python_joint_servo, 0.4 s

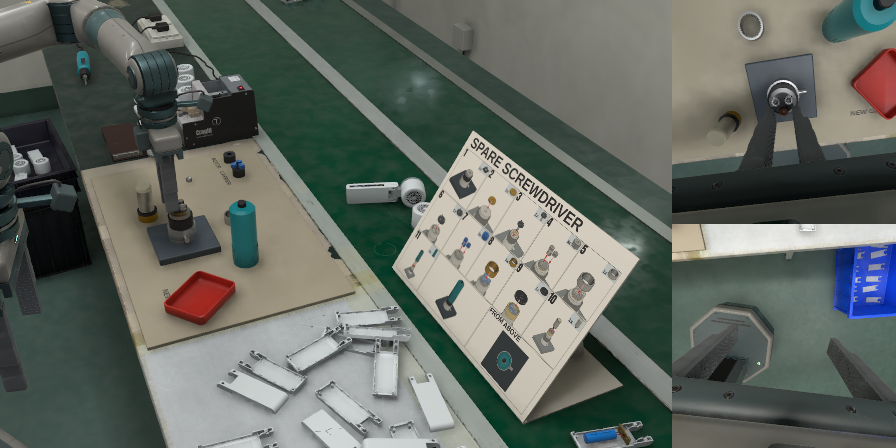R joints 101 64 -76 134 110 -104 73, 408 -309 236, 0 0 -100, 0 -100 0, 128. L joints 94 40 -94 108 93 -88 80, 581 192 110, 0 0 -100, 22 -98 0, 24. Torso joints 594. Base. Camera 651 -1083 897, 16 81 -56, 98 -19 0
right.servo_j([1.756, 1.115, -1.320, 2.341, 1.926, -1.808, 1.279])
right.gripper.move(0.128)
left.servo_j([1.642, 0.699, -1.637, 1.878, 1.615, -1.536, 1.395])
left.gripper.move(0.024)
torso.move(0.594)
base.move(0.000, 0.000, 0.000)

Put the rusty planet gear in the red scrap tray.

left.servo_j([1.634, 0.699, -1.640, 1.880, 1.606, -1.530, 1.397])
